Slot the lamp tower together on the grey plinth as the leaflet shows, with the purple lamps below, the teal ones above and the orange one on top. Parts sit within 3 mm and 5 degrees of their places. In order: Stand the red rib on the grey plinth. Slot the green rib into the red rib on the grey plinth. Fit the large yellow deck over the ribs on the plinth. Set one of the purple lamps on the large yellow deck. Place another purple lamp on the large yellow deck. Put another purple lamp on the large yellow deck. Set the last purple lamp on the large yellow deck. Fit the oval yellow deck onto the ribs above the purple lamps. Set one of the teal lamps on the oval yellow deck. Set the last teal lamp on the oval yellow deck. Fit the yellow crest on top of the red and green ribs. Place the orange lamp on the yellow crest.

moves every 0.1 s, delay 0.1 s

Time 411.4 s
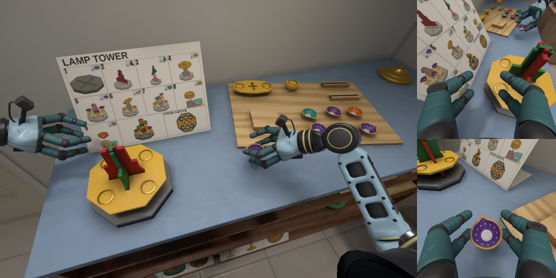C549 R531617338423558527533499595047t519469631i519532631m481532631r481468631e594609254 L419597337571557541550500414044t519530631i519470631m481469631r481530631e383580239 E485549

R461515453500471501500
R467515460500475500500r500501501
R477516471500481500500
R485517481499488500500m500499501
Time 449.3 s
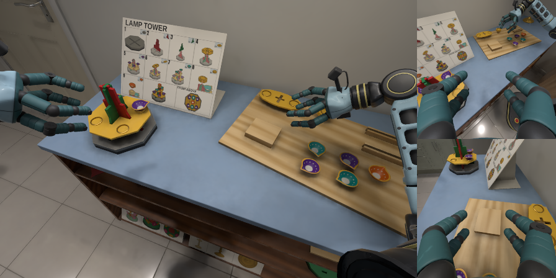C549 R565596362426558534542500591063t519460631i519540631m481540631r481460631e606596273 L438563327571557542550500414063t519540631i519460631m481460631r481540631e380568240 E485549

B498486430
B498486429
B498486432
B499488441
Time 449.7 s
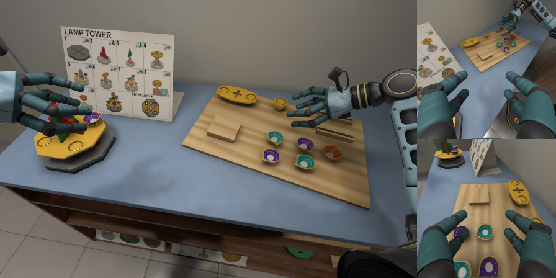C549 R565596362426557534542500591063t519460631i519540631m481540631r481460631e604596273 L438563326571557541550500414063t519540631i519460631m481460631r481540631e378568239 E485549

B499491453
B500494469
B500497486
hold
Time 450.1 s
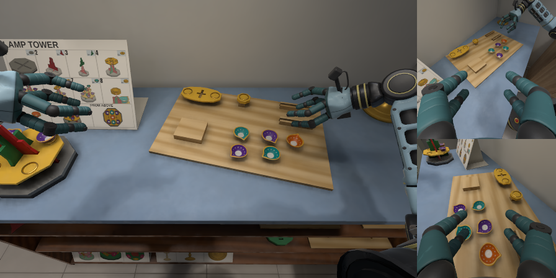C549 R565596362426557534542500591063t519460631i519540631m481540631r481460631e604596273 L438563326571557541550500414063t519540631i519460631m481460631r481540631e378568239 E485549

hold
hold
hold
hold
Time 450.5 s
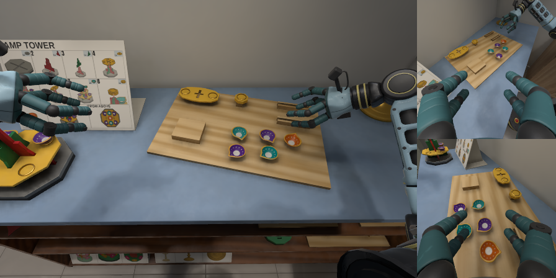C549 R565596362426558534542500591063t519460631i519540631m481540631r481460631e605596273 L438563326571557542550500414063t519540631i519460631m481460631r481540631e379568240 E485549

E508498
E531493
E557487
E573483
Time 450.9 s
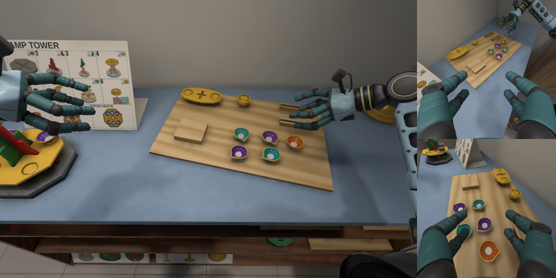C549 R569596360427557537545500589063t519460631i519540631m481540631r481460631e606596269 L441563328572557539547500412063t519540631i519460631m481460631r481540631e379568243 E486549

E565485
hold
hold
hold
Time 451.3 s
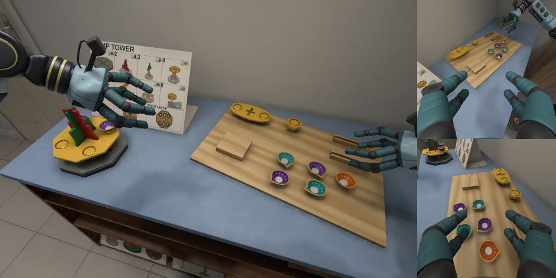C545 R602598335440558555568500574063t519460631i519540631m481540631r481460631e612597239 L470564340580557518522500402063t519540631i519460631m481460631r481540631e387570276 E502545

hold
hold
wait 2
L506502498500499500500
L515505498500498500500t500501500i500499500
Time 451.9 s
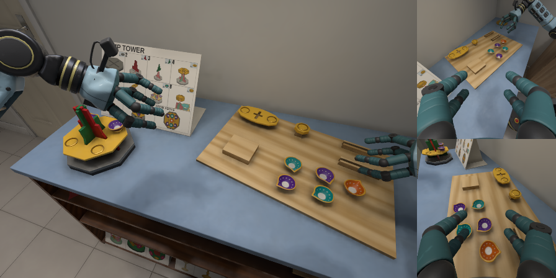C545 R603598334440558556569500573063t519460631i519540631m481540631r481460631e612597237 L471564340580557517521500402063t519540631i519460631m481460631r481540631e387570277 E503545

L531511497500496500500
L546517497500494500500
L558522495500493500500
L564525495500492500500
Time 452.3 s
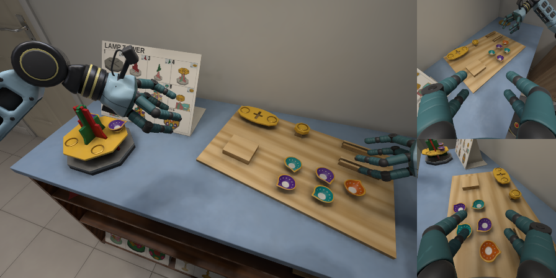C545 R603598334441558556569500573063t519460631i519540631m481540631r481460631e612597237 L484569340579558521526500403065t519541631i519460631m481460631r481540631e392572281 E503545

L567527494501492499500
L567529494501491499500
L567531494501491499500
L566532494501491500500
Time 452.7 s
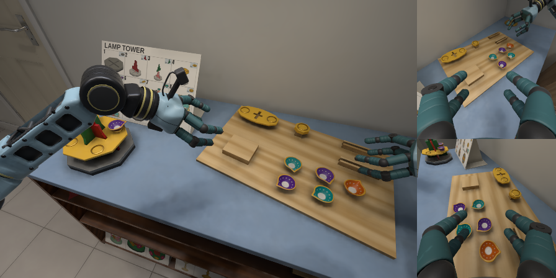C545 R603598334441558556569500573063t519460631i519540631m481540631r481460631e612597237 L505579339577558528535500406065t519541631i519460631m481460631r481540631e402577289 E503545

L565535494500492500500
L564536494500492500500
L562539494500492499500
L561540494501492499500e552522508
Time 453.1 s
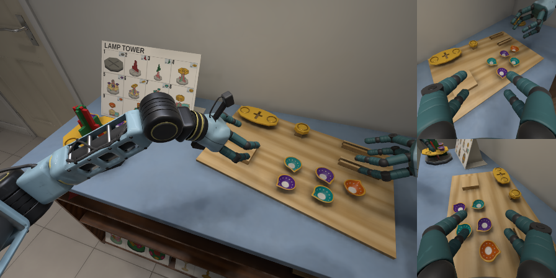C545 R603598334441558556569500573063t519460631i519540631m481540631r481460631e612597237 L524589338574558534542500409065t519541631i519460631m481460631r481540631e413582294 E503545

L560542494501492499500e553521504
L560543494501492500500e555521500
L559544494501492500500e556521495
L556544495501492500500e556519491
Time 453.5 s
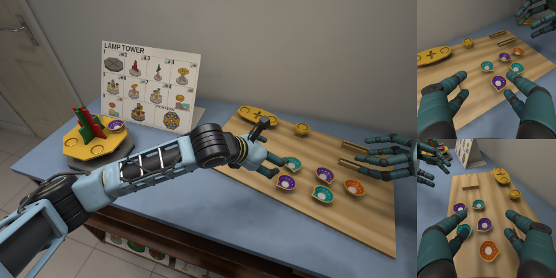C545 R603598334441558556569500573063t519460631i519540631m481540631r481460631e612597237 L546604337570558541550500414065t519541631i519460631m481460631r481540631e435591296 E503545

L549542495501493499500e549517488
L539538495501494499500
L525530496
L512521497
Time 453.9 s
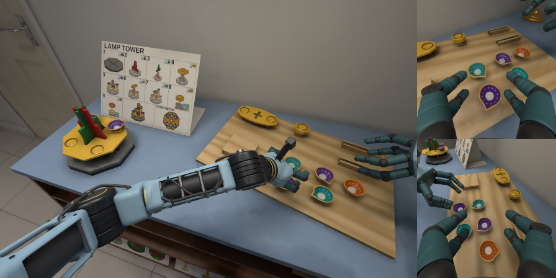C545 R603598334441558556569500573063t519460631i519540631m481540631r481460631e612597237 L560617336568557546556500417065t519541631i519460631m481460631r481540631e449596292 E503545

L504512499500499500500
hold
hold
hold
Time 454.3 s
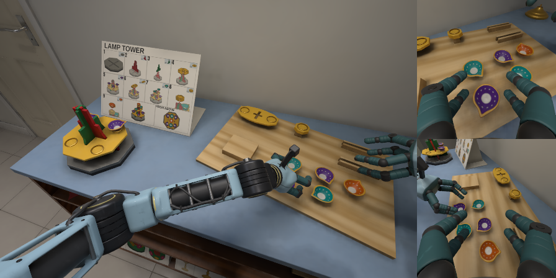C545 R603598334440557556569500573063t519460631i519540631m481540631r481460631e612597237 L561620336567557546557500418065t519541631i519460631m481460631r481540631e450597291 E503545

hold
L499502499
L499505499
L498511499
L498515499
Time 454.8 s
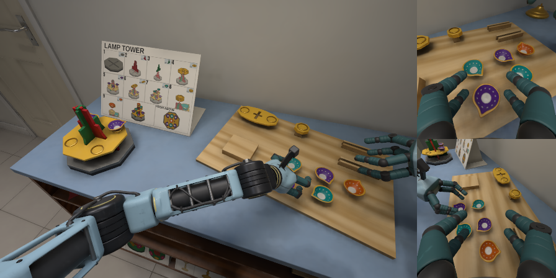C545 R603598334440557556569500573063t519460631i519540631m481540631r481460631e612597237 L561621336567557546557500418065t519541631i519460631m481460631r481540631e450597291 E503545

L498515499
L499512499
L499507499
hold
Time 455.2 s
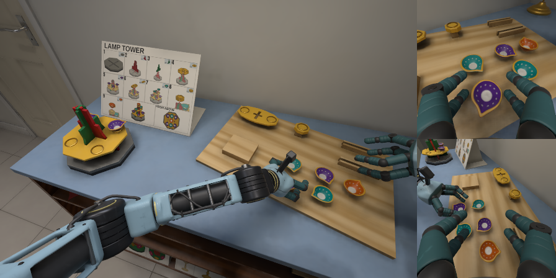C545 R603598334440557556569500573063t519460631i519540631m481540631r481460631e612597237 L561626336567558546557500418065t519541631i519460631m481460631r481540631e450599289 E503545

hold
Lt500495500i500504500m500505500r500495500
hold
Lt500495500i500504500m500505500r500495500
Lt500495500i500505500m500505500r500495500
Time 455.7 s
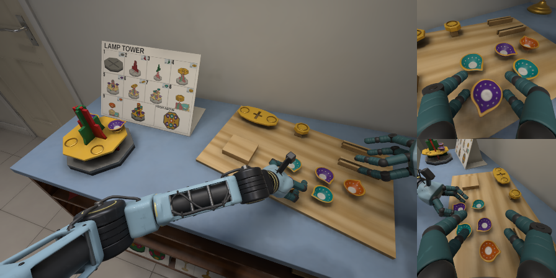C545 R603598334440557556569500573063t519460631i519540631m481540631r481460631e612597237 L561627336567558546557500418059t519537631i519462631m481463631r481537631e450599289 E503545

Lt500496500i500505500m500504500r500496500
Lt500499500i500502500m500502500r500498500
Lt500497499i500505499m500505499r500495499
Lm500505499
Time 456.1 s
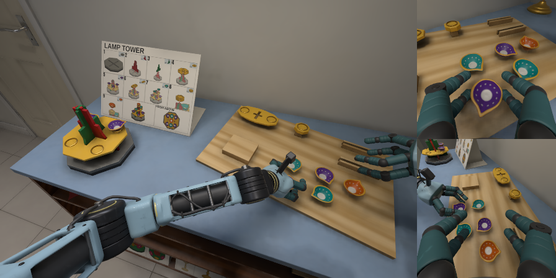C545 R603598334440557556569500573063t519460631i519540631m481540631r481460631e612597237 L561626336567558546557500418050t519533631i519466631m481467631r481533631e450599289 E503545

Lt500497499m500505499r500495499
Lt500501501i500499500m500501500r500500501
hold
hold
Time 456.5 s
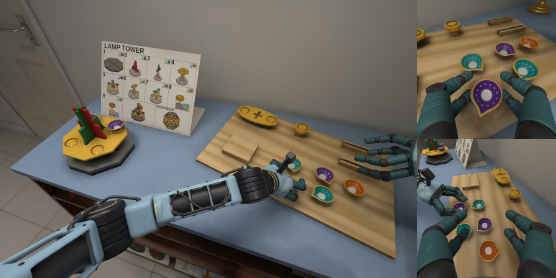C545 R603598334440557556569500573063t519460631i519540631m481540631r481460631e612597237 L561627336567558546557500418046t519531631i519469631m481468631r481533631e450599289 E503545

Lr500498500
L499500499
hold
L499498499
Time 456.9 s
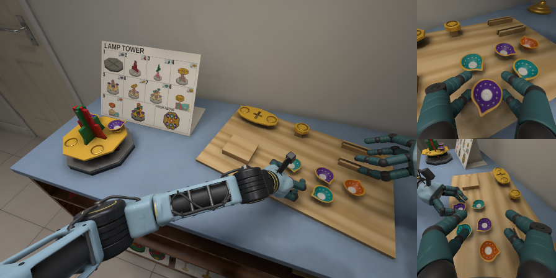C545 R603598334440557556569500573063t519460631i519540631m481540631r481460631e612597237 L561627336567557546557500418048t519532631i519468631m481468631r481533632e450599289 E503545

L499496499r500498499
L499490499
L499484499r500498499e500494506
L499476499r500498500e500491508
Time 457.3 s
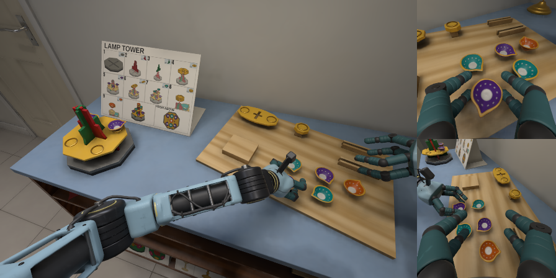C545 R603598334440557556569500573063t519460631i519540631m481540631r481460631e612597237 L561625336567557546557500418048t519532631i519468631m481468631r481532631e450599289 E503545

L499471499e500489509
L499471499m500502500r500498500e501490508
L499476499e501492506
L499485499e501495504
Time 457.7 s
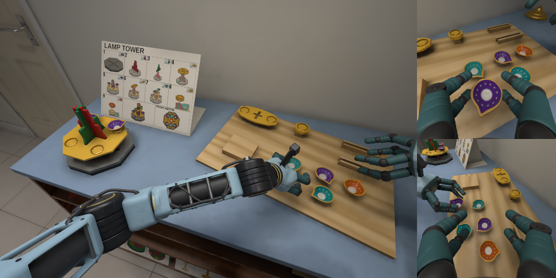C545 R603598334440557556569500573063t519460631i519540631m481540631r481460631e612597237 L561618336567557547557500418048t519532631i519468631m481468631r481532631e450596291 E503545

hold
hold
hold
hold
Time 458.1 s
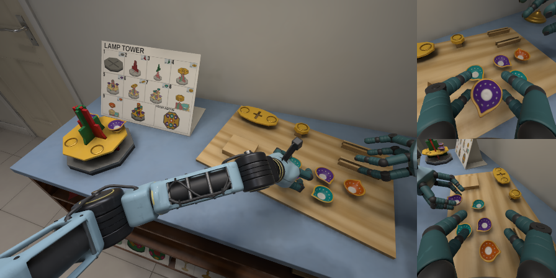C545 R603598334440557556569500573063t519460631i519540631m481540631r481460631e612597237 L561614336567558546557500418048t519532631i519468631m481468631r481532631e450595292 E503545

L494498501
L487496503m500503500r500497500
L475493508501499500500
L463489513
L450486518e458494505
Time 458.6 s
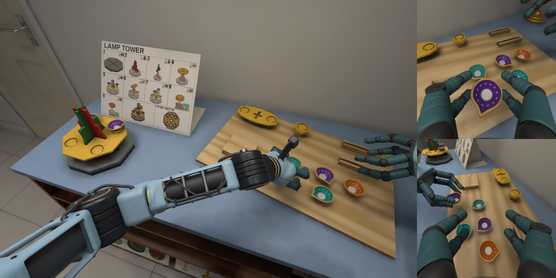C545 R603598334440557556569500573063t519460631i519540631m481540631r481460631e612597237 L558613337567557547557500418048t519532631i519468631m481468631r481532631e447595293 E503545

L440484521500499500500e450490504
L435483522e446488502
L433482523499498500500e446486498
L433482522e447484495
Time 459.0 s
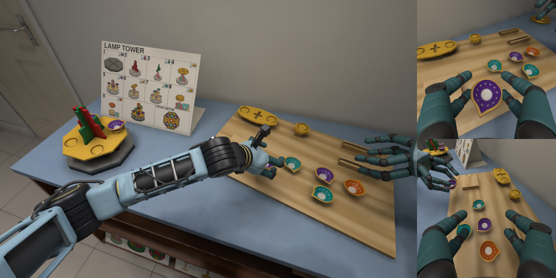C545 R603598334440557556569500573063t519460631i519540631m481540631r481460631e612597237 L538608344567557548558500418048t519532631i519468631m481468631r481532631e428592294 E503545

L432481522500498500500m500503499e448482492
L432482521e449481489
L431481521r500498500
L431482519500499500500
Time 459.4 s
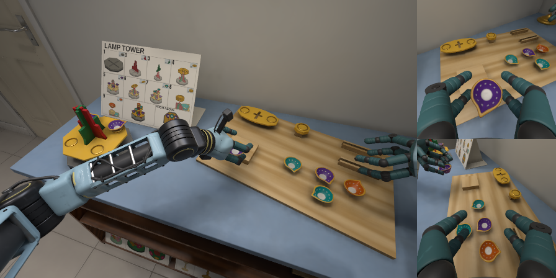C545 R603598334440557556569500573063t519460631i519540631m481540631r481460631e612597237 L519603351566557549559500420048t519532631i519468631m481468631r481532631e415588291 E503545

L430482518
L430482517500498500500
L430481516
L430481515500498500500
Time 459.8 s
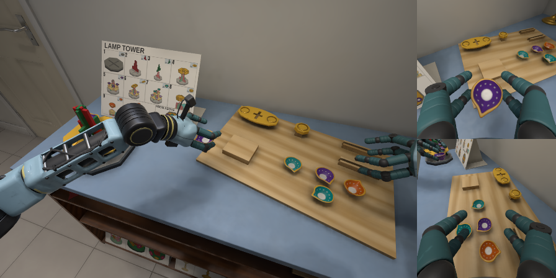C545 R603598334440557556569500573063t519460631i519540631m481540631r481460631e612597237 L495597357565557550561500420048t519532631i519468631m481469631r481532631e397580283 E503545

L430481514r500497499
L429482513500498500500e472479476
L428482512m500502500e474478476
L428482510
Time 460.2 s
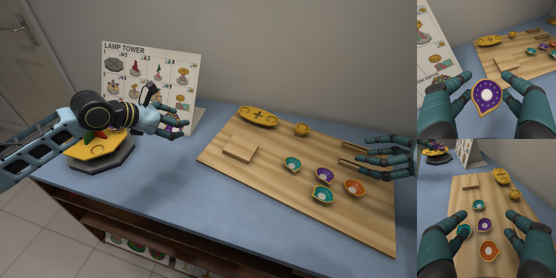C545 R603598334440557556569500573063t519460631i519540631m481540631r481460631e612597237 L475592362564557551562500421048t519532631i519468631m481468631r481532631e390575277 E503545

L429482509500499500500
L429482507500498500500
L429482506
L429482505m500503500
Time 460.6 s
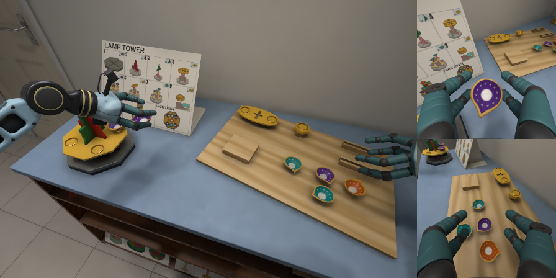C545 R603597334440557556568500573063t519460631i519540631m481540631r481460631e612597237 L450585365564557552563500422048t519532631i519468631m481468631r481531631e382567268 E503545

L429483504500499500500
L429483503500498501500
L429484502r500498500
L429486502
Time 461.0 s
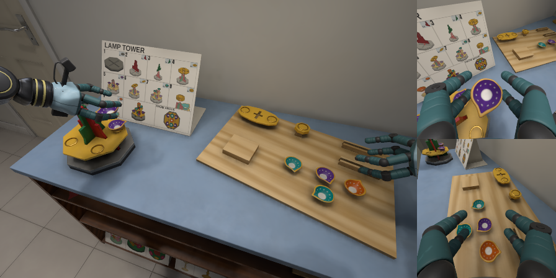C545 R603597334440557556569500573063t519460631i519540631m481540631r481460631e612597237 L430581367563557553564500423048t519532631i519468631m481468631r481531631e379565264 E503545

L429490501500498500500
L431500501
L434510500r500497500e503500508
L444523500e504501507
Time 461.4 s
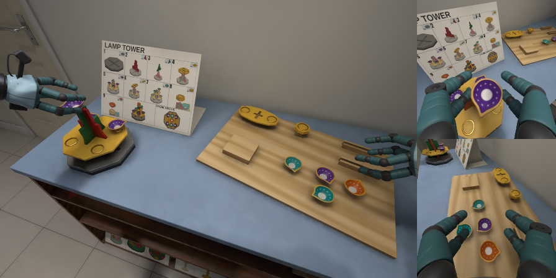C545 R603597334440557556569500573063t519460631i519540631m481540631r481460631e612597237 L407577368562557554565501424048t519532631i519468631m481468631r481532631e379563264 E503545

L455534500e505505507
L471544500e505510505
L484551499499499501500
L493551499
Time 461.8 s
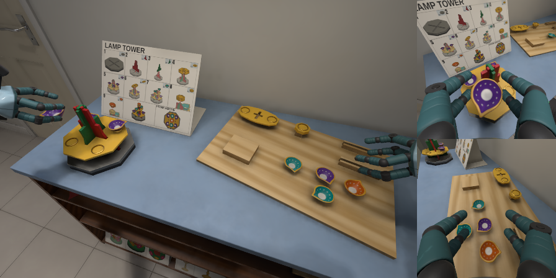C545 R603598334441558556569500573063t519460631i519540631m481540631r481460631e613597237 L391586368562557554565500424048t519532631i519468631m481468631r481532631e380565266 E503545

L497547499
L499539499
L500531499
L501524498
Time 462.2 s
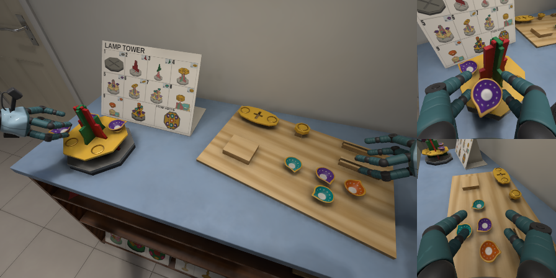C545 R603598334441558556569500573063t519460631i519540631m481540631r481460631e612597237 L389603368562557554566500425048t519532631i519468631m481468631r481532631e382570267 E503545

L501517498
L500511498
L500507499
hold
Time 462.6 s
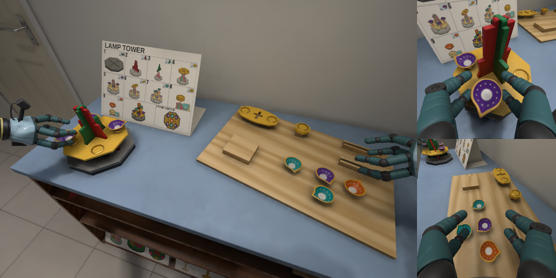C545 R603598334441558556569500573063t519460631i519540631m481540631r481460631e612597237 L389609368561558554566500425048t519532631i519468631m481468631r481532631e383572267 E503545

hold
hold
Lm500503499
hold
hold
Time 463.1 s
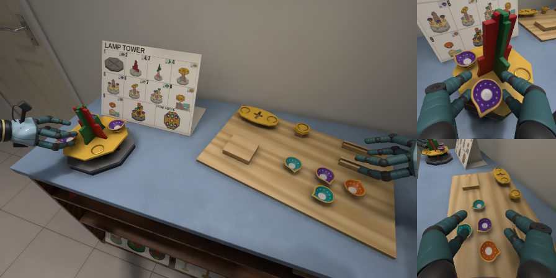C545 R603598334441558556569500573063t519460631i519540631m481540631r481460631e612597237 L389610368561558554566500425048t519532631i519468631m481468631r481532631e383572267 E503545

hold
hold
L501499499
Lm500502500
hold
L501499499
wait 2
L500501499
L500503499
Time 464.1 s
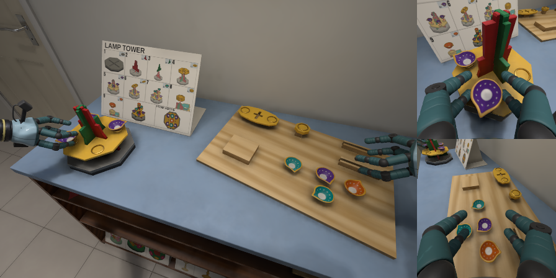C545 R603598334441558556569500573063t519460631i519540631m481540631r481460631e612597237 L389610368561558554566500425048t519532631i519468631m481468631r481532631e383572267 E503545

L500504499
L500503499
L500502499m500503500
L501501499t500506500i500494501m500496501r500504500
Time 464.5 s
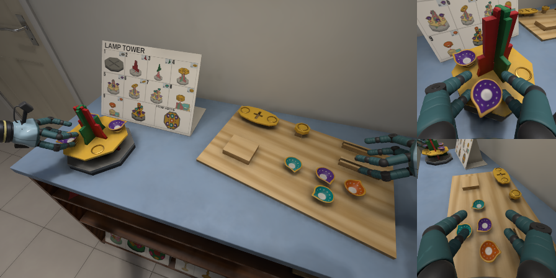C545 R603598334441558556569500573063t519460631i519540631m481540631r481460631e612597237 L389611368561558554566500425048t519532631i519468631m481468631r481532631e383573267 E503545

Lt500508500i500492501m500492501r500508500
Li500493500m500491500r500509500
Lm500494500r500506500
hold
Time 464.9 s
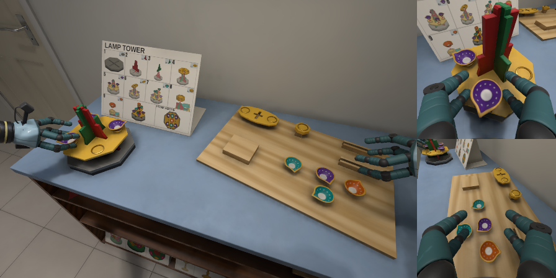C545 R603598334441558556569500573063t519460631i519540631m481540631r481460631e612597237 L389612368561558554566500425062t519539631i519461631m481461632r481539631e383573267 E503545

hold
hold
Lm500500499
hold
hold
L500500499
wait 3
R498503501500503500500 L500496499
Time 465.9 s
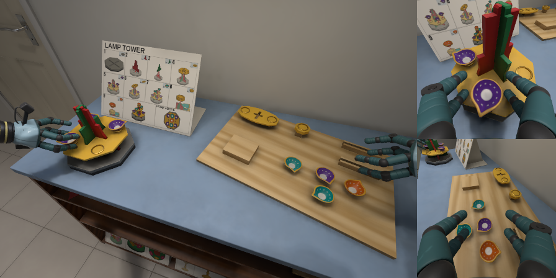C545 R603598334441558556569500573063t519460631i519540631m481540631r481460631e612597237 L389612368561558554566500425064t519540631i519460631m481460631r481540631e383573268 E503545

R494508503500508500500t500499500i500501500r500499500 L501492499
R488517508500516500500 L502484499
R483525512500524500500 L504475500
R478533515500530500500 L508463501
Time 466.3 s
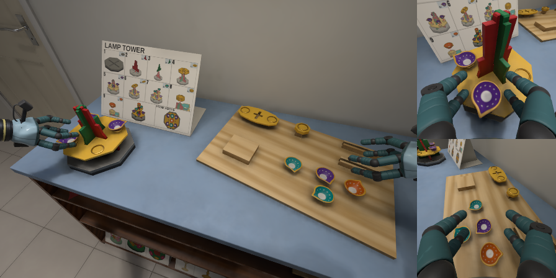C545 R601601336447558562576500565064t519459631i519540631m481540631r481460631e611599235 L389609368561558554566500425064t519540631i519460631m481460631r481540631e383572267 E503545

R476538516500533500500 L514453502500501499500
R477539514501530500500 L521446504
R481537511501525500500 L528442505
R488529507502517500500 L537444506500501500500
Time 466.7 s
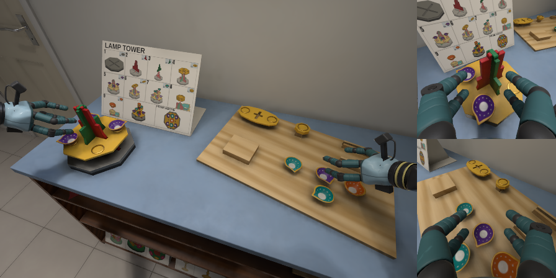C545 R594615342473558577594500533065t519459631i519540631m481540631r481459631e600609228 L395592370562558553566500425064t519540631i519460631m481460631r481540631e381567267 E503545

R493521504 L544449506501502500500
R497512501501504500500 L552459506e502492508
L559467504501502500500
L564474501500502500500
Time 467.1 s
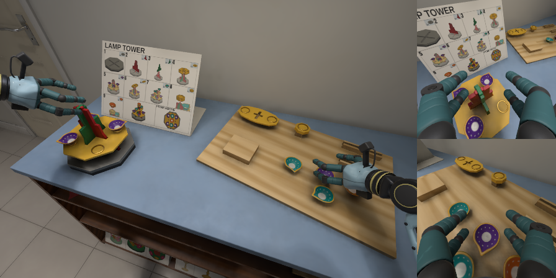C545 R592620343479557579597500526065t519459631i519540631m481540631r481459631e596611227 L408579372562558553565500424064t519540631i519460631m481460631r481540631e382565268 E503545

L567477496500503499500
L567480489
L566481483501503499500
L564481476
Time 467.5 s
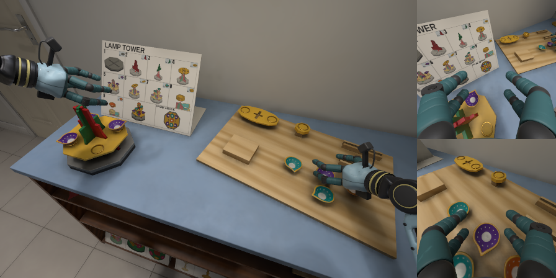C545 R592620343479557579597500525065t519459631i519540631m481540631r481459631e596611227 L429572371563558551563500422064t519540631i519460631m481460631r481540631e383564271 E503545

L562481471501503499500
L556483469
L548485471
L535489477500502500500
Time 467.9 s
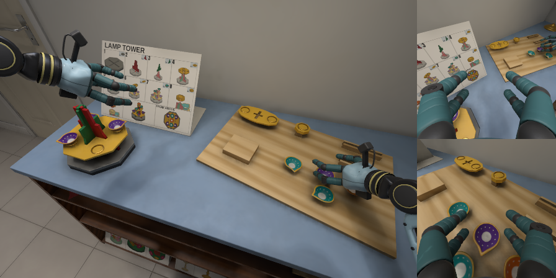C545 R592620343479557579597500525065t519459631i519540631m481540631r481459631e596611227 L450565361565557551561501421064t519540631i519460631m481460631r481540631e382563271 E503545

L524493483
L513496490
hold
hold
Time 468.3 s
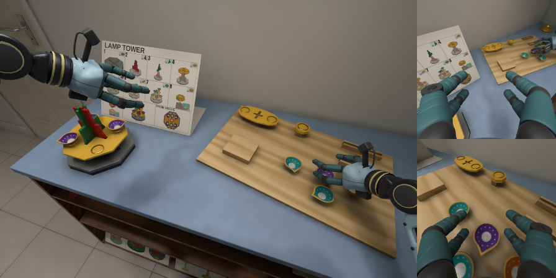C545 R592620343479557579597500525065t519459631i519540631m481540631r481459631e596611227 L457564357565557550560501420064t519540631i519460631m481460631r481540631e382563271 E503545

L500499498
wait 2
R500502499
R500505499
R500511499
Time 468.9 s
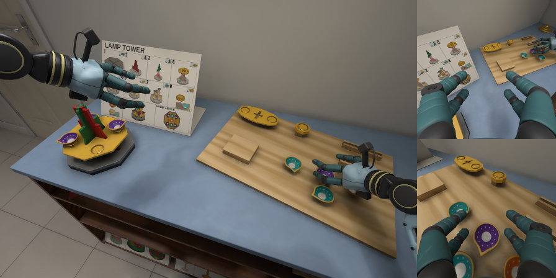C545 R592620343479557579597500525065t519459631i519540631m481540631r481459631e596611227 L457564357565557549560501420064t519540631i519460631m481460631r481540631e382563271 E503545

R500515499
R500515499
R500512499
R500507499
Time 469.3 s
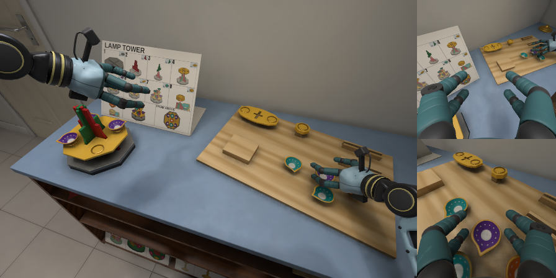C545 R592625343479557579597500525065t519459631i519540631m481540631r481459631e595612226 L457564357565557549560501420064t519540631i519460631m481460631r481540631e382563271 E503545

hold
R500501499
Rt500505500i500495500m500495500r500505500
hold
Rt500505500i500495500m500495500r500505500
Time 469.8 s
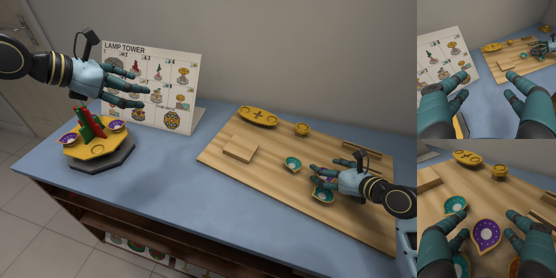C545 R592626343479557579597500525063t519460631i519540631m481539631r481460631e594612226 L457564357565557549560501420064t519540631i519460631m481460631r481540631e382563271 E503545

Rt500505500i500495500m500495500r500505500
Rt500501500i500499500m500499500r500501500
Rt500503500i500495500m500495500r500505500
Ri500497500m500498500r500503500
Rt500503499i500495499m500495499r500505499
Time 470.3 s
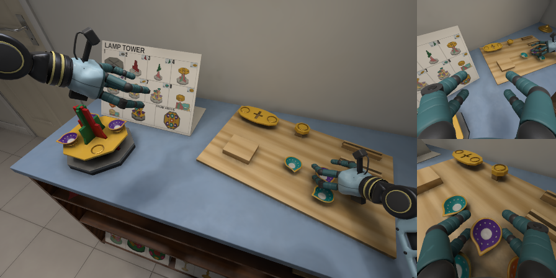C545 R592626343479557579597500525050t519467631i519533631m481533631r481467631e594612226 L457564357565557549560501420064t519540631i519460631m481460631r481540631e382563271 E503545

Rt500503499
Rt500501500i500501500m500499500r500501500
Rt500499500i500502500
Rt500499501r500501500
hold
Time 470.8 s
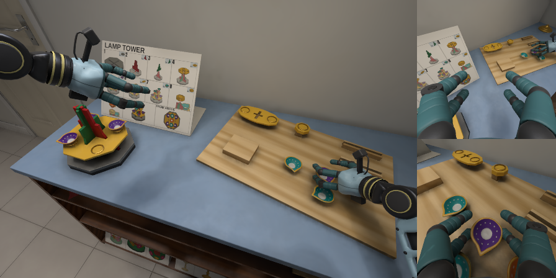C545 R592626343479557579597500525047t519469631i519532631m481532631r481467631e594612226 L457564357565557549560501420064t519540631i519460631m481460631r481540631e382563271 E503545

Rr500502500
Rm500499501
R500498499
R500496499r500502500
R500491499m500498500
